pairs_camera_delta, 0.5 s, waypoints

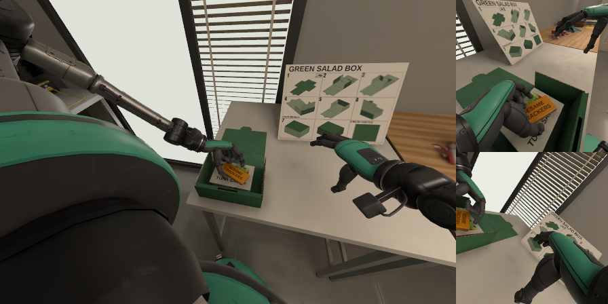R 260 35 411, -3 32 95, -21 -93 31, 96, tips 15 -18 119, 21 112 121, 4 113 122, -12 113 119, -28 110 98. L 19 60 520, 42 87 26, -78 49 -40, 41, tips 15 -8 125, 15 -85 125, 6 -43 74, -10 -41 64, -22 -39 58. Base. Head 41 42. Camera 1334, -6 -69 -72

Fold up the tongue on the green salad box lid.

R: position x=+0 y=+0 z=+0 thumb thumb_x=+0 thumb_y=+0 thumb_z=+0 index index_x=+0 index_y=+1 index_z=-1 middle middle_x=+0 middle_y=-1 middle_z=+0 ring ring_x=+0 ring_y=+0 ring_z=+0 little little_x=-1 little_y=+1 little_z=-1 | L: position x=-1 y=-51 z=-42 grip=+1 thumb thumb_x=+0 thumb_y=+1 thumb_z=+0 index index_x=+0 index_y=+0 index_z=+0 middle middle_x=+0 middle_y=+0 middle_z=+0 ring ring_x=+0 ring_y=+1 ring_z=+2 little little_x=+0 little_y=+0 little_z=+0 | base forward=+0 left=+0 turn_left=+0.0
